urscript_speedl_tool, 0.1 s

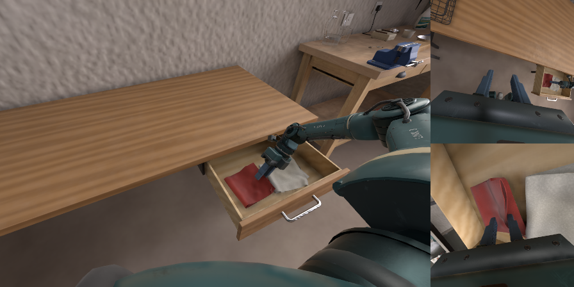R 176 588 445, -52 81 -27, 74 59 33, 24. L -419 182 96, -3 85 52, 87 -23 43, 38. Base. Head -29 43. Camera 1304, 0 68 73, 100 0 0

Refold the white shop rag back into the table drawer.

speedl(in_tool([-0.004, 0.020, -0.025, 0.00, 0.00, 0.00]), a=5) # right
rq_move(200) # right
speedl(in_tool([0.000, 0.000, 0.000, 0.00, 0.00, 0.00]), a=5) # left
rq_move(166) # left
set_base([0.000, 0.000, 0.00])
set_head([0.00, 0.00])
